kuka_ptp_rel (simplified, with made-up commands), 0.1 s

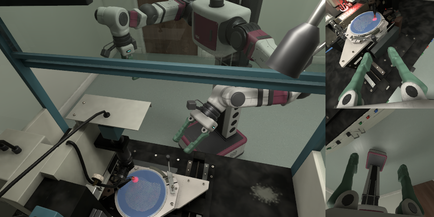R joints 102 -1 20 -158 115 -152, 525 53 1102, 0 0 -100, 0 -100 0, 100. L joints 6 80 108 -128 47 36, 505 415 1001, 84 9 -53, 11 -99 0, 42. Torso joints 721. Camera 707 760 1563, -28 -66 -70, -87 48 -10

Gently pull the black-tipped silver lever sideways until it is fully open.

R: PTP_REL {A1 0.20, A2 -0.02, A3 -0.46, A4 0.01, A5 -0.25, A6 -0.08}
L: PTP_REL {A1 0.00, A2 -0.05, A3 -0.09, A4 0.04, A5 -0.04, A6 -0.11}
